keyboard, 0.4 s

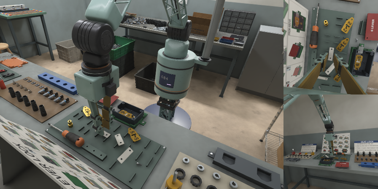R -126 481 484, 0 100 1, 53 0 85, 27. Base. Camera 1386, 3 56 83, 100 -5 0

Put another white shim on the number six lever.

> d1 f3
